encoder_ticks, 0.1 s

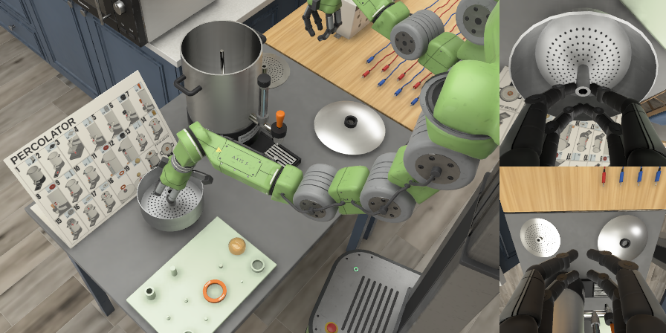R joints 23 -9 90 30 123 144 -65, 494 -369 270, 0 0 -100, -97 26 0, 12, tips 19 -14 146, 18 14 147, -18 14 147, -18 -14 146. L joints 1 18 21 58 19 -87 -49, 676 229 105, 40 11 -91, -26 96 0, 15, tips 18 15 146, 18 -15 146, -18 -4 147, -18 6 146. Torso joints 816. Base. Camera 137 813 1256, 26 -53 -81, -89 -45 1
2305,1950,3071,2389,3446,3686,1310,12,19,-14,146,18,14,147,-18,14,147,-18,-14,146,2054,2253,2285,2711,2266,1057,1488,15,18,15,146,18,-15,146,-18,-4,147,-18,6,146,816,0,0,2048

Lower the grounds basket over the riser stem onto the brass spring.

2306,1949,3071,2390,3447,3686,1310,12,19,-14,146,18,14,147,-18,14,147,-18,-14,146,2039,2215,2370,2767,2320,917,1548,0,18,1,140,18,5,137,-18,18,134,-18,-14,135,816,0,0,2048
